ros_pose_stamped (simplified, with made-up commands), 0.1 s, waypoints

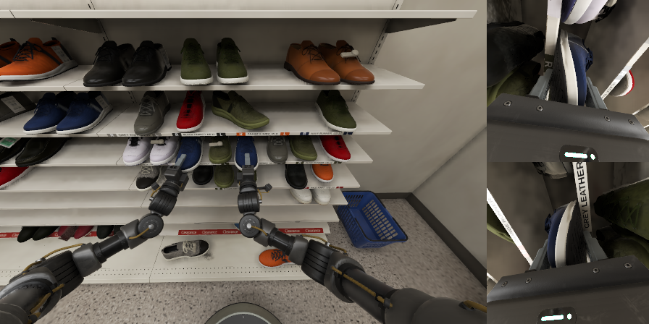R 682 -17 887, 99 2 10, 10 0 -100, 55. L 676 259 887, 98 -16 9, -9 1 100, 55. Base. Head 0 42. Camera 136 0 1374, 74 0 -67, 0 -100 0
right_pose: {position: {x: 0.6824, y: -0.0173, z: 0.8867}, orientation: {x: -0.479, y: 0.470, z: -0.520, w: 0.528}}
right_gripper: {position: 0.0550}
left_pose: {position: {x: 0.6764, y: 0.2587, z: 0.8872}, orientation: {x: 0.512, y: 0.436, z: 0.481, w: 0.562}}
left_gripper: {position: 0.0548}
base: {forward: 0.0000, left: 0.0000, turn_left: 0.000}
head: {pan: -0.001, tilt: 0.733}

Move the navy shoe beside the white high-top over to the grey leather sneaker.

right_pose: {position: {x: 0.5908, y: -0.0190, z: 0.8903}, orientation: {x: -0.480, y: 0.471, z: -0.518, w: 0.529}}
right_gripper: {position: 0.0452}
left_pose: {position: {x: 0.5834, y: 0.2604, z: 0.8910}, orientation: {x: 0.514, y: 0.435, z: 0.482, w: 0.561}}
left_gripper: {position: 0.0450}
head: {pan: 0.013, tilt: 0.729}
